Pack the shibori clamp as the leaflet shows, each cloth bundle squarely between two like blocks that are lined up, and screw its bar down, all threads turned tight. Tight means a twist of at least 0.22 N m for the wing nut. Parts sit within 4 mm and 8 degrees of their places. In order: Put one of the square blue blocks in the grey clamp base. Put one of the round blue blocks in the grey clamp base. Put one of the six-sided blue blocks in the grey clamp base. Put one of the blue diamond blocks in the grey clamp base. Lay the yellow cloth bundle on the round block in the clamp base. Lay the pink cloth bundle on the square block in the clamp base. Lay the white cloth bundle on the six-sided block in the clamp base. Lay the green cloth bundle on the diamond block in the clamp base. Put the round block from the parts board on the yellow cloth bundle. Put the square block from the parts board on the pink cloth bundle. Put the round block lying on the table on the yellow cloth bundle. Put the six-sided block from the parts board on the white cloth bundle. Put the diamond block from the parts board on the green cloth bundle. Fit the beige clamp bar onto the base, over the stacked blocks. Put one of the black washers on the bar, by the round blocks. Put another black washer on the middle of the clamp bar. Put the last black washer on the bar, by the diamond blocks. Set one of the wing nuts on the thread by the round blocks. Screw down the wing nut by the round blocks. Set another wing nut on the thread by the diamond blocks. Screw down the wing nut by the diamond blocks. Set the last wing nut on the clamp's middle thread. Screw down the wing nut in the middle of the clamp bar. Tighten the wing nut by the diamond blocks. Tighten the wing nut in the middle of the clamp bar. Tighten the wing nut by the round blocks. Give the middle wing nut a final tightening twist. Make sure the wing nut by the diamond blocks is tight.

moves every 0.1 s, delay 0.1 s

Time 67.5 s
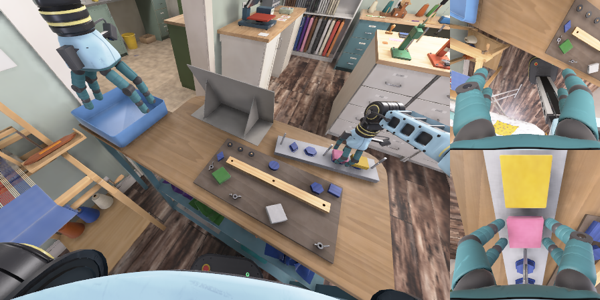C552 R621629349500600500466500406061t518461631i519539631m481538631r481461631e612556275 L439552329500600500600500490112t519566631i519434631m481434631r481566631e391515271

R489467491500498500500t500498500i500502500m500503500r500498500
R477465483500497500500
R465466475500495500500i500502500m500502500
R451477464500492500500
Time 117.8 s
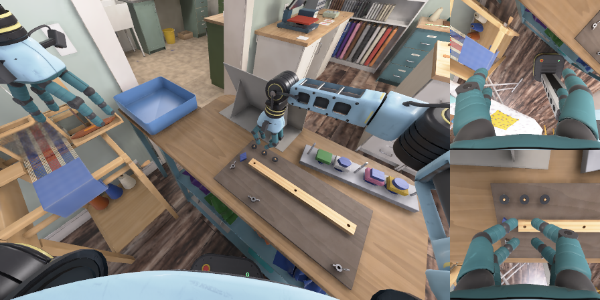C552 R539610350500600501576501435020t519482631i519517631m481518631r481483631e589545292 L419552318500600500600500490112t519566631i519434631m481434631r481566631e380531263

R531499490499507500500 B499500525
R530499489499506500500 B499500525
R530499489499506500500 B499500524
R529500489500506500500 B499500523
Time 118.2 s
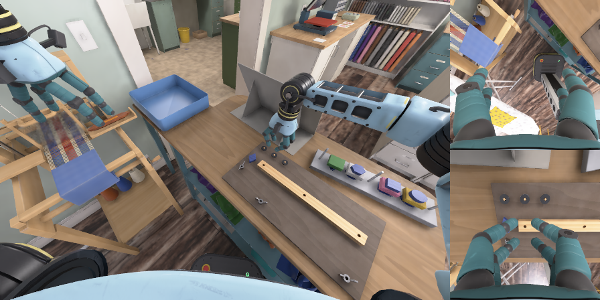C552 R549610347500600500571500429020t519482631i519517631m481518631r481483631e597545288 L419552318500600500600500490112t519566631i519434631m481434631r481566631e380531263

R528499488500506500500 B499500523
R527499488500506500500 B499501522
R526499488500506500500 B499501521
R524500489500506500500 B499500520
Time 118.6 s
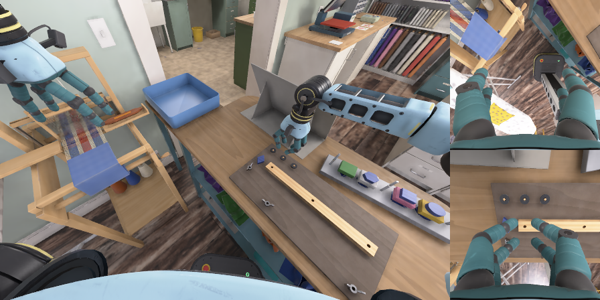C552 R556610344500600501567501425020t519482631i519517631m481518631r481483631e603545283 L419552318500600500600500490112t519566631i519434631m481434631r481566631e379531262

R523500489499505500500 B499500519
R522500489499505500500 B499500517
R519500490499504500500 B499500515
R516500491500504500500 B500500513
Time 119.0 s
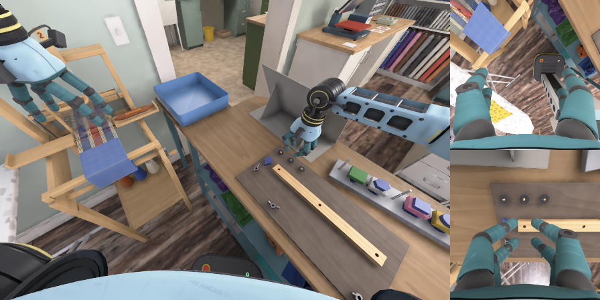C552 R565610341500600500561500421020t519482631i519517631m481518631r481483631e609545278 L419552318500600500600500490112t519566631i519434631m481434631r481566631e380531262

R515500492500503500500 B500500512
R512500493500503500500 B500500510
R511500494 B499500508
R508499494 B499500506
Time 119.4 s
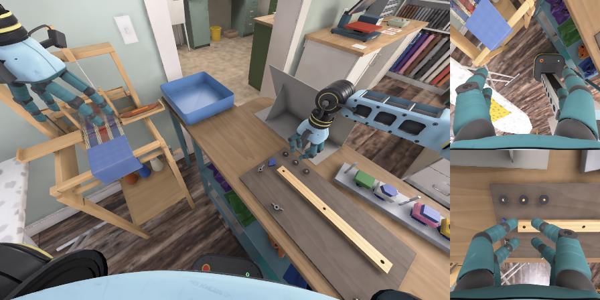C552 R569610339500600500559500419020t519482631i519517631m481518631r481483631e612545275 L419552318500600500600500490112t519566631i519434631m481434631r481566631e380531262

R506499495500501500500 B500500504
hold
hold
hold
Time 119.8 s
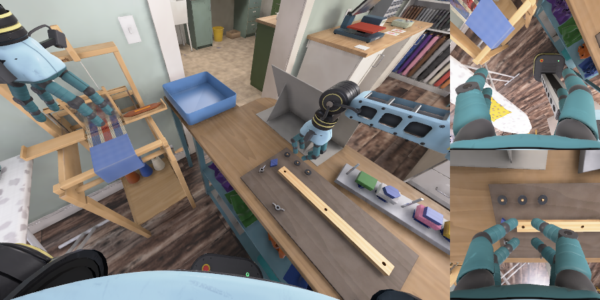C552 R571610338500600500558500418020t519482631i519517631m481518631r481483631e613545274 L419552318500600500600500490112t519566631i519434631m481434631r481566631e379531262

hold
hold
R493506501500498500500
R486515505500496500500
R476525509500492500500
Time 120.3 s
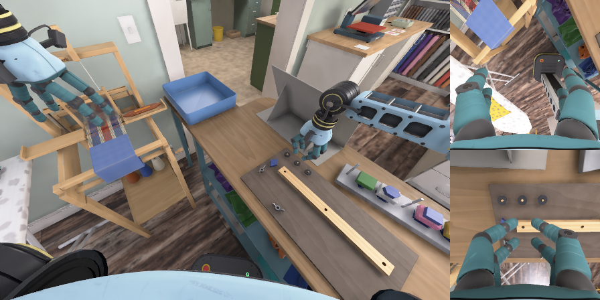C552 R570610338500600500558500418020t519482631i519517631m481518631r481483631e613545274 L419552318500600500600500490112t519566631i519434631m481434631r481566631e379531262

R469532511500490500500
R465535512500488500500
R465536512501488500500
R469532510501490500500
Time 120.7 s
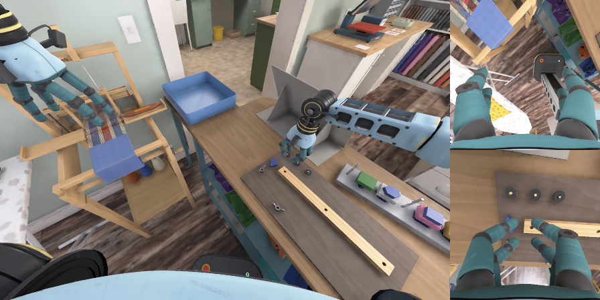C552 R562619341500600499565499424020t519482631i519517631m481518631r481482631e607549281 L419552318500600500600500490112t519566631i519434631m481434631r481566631e379531262

R474526508501492500500
R484516505
R491508502
R497503500
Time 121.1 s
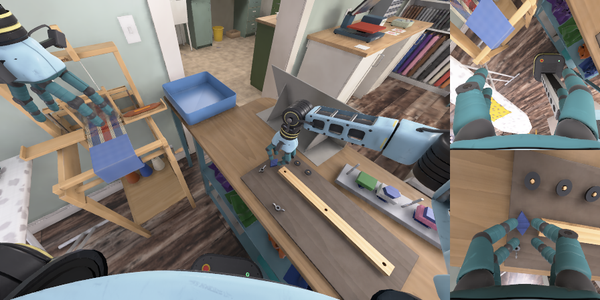C552 R553628344500600499572499431020t519482631i519517631m481518631r481482631e599553286 L419552318500600500600500490112t519566631i519434631m481434631r481566631e380531261

hold
hold
hold
hold
R501507500
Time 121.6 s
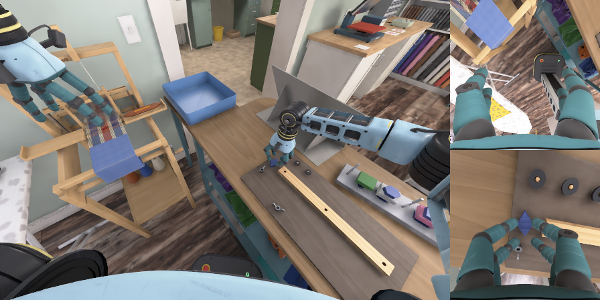C552 R552629344500600500573500432020t519482631i519517631m481518631r481482631e599554287 L419552318500600500600500490112t519566631i519434631m481434631r481566631e379531262

R502514500
R502519500
R502518499t500504500i500495500m500495500r500505500
R501514499
